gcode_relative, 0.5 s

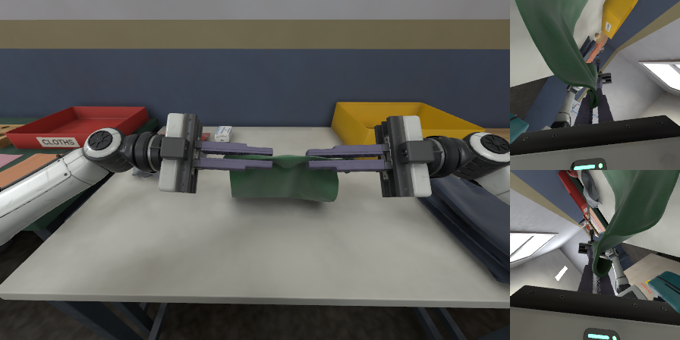R 432 -101 194, 3 100 -5, -71 -1 -71, 8. L 434 -18 194, -3 -100 -5, 71 -5 71, 10. Base. Head 0 36. Camera 158 0 368, 81 0 -58, 0 -100 0

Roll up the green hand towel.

T1 G91 G1 X6.7 Y-0.8 Z16.1 A-0.4 B-19.2 C1.0 S8.3
T2 G91 G1 X7.1 Y-0.4 Z15.7 A-0.9 B-19.5 C-0.6 S5.6
